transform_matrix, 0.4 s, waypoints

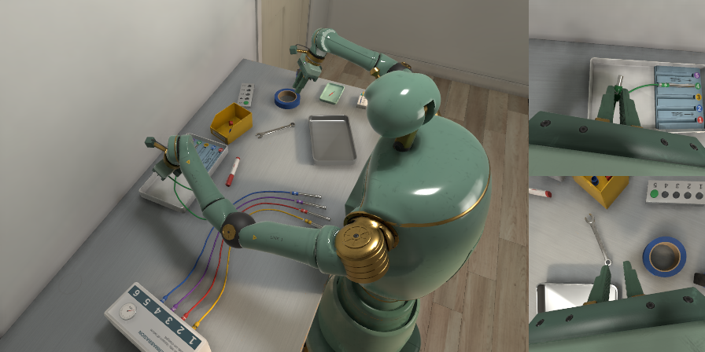R 553 -421 159, 32 28 -91, 66 -75 0, 22. L 755 143 121, 55 -5 -84, -9 -100 -1, 10. Base. Camera 74 679 1054, 32 -56 -77, -87 -49 -1
right matrix: 0.678 0.662 0.318 0.553 0.600 -0.749 0.280 -0.421 0.424 0.001 -0.906 0.159; gripper: 0.022
left matrix: 0.833 -0.094 0.546 0.755 -0.081 -0.996 -0.047 0.143 0.548 -0.006 -0.837 0.121; gripper: 0.010
base: 0.000 0.000 0.000

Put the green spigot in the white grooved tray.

right matrix: 0.678 0.662 0.318 0.553 0.600 -0.749 0.281 -0.421 0.424 0.000 -0.906 0.159
left matrix: 0.814 -0.094 0.573 0.774 -0.080 -0.996 -0.050 0.149 0.575 -0.005 -0.818 0.046; gripper: 0.000
